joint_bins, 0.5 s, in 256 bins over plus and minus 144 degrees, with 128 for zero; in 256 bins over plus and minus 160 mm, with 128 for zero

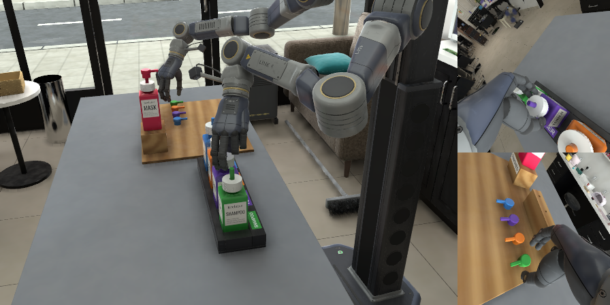R joints 68 63 -70 37 96 -74 -85, 495 -526 57, 0 0 -100, 74 68 0, 53, tips 15 13 124, 24 81 125, 6 81 125, -10 40 66, -22 39 59. L joints 33 67 -89 100 35 -115 119, 477 189 153, 0 0 -100, -48 -88 0, 48, tips 15 -15 124, 24 -78 126, 7 -79 125, -10 -40 66, -21 -39 60. Torso joints 646. Base. Camera 683 1043 627, -22 -86 -46, -96 26 -3

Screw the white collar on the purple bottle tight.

128 128 128 128 128 128 128 141 128 128 128 128 128 128 128 128 128 128 128 128 128 128 128 129 130 126 129 129 130 127 93 128 123 128 128 135 128 128 134 128 128 128 128 128 128 128 128 128 128 128
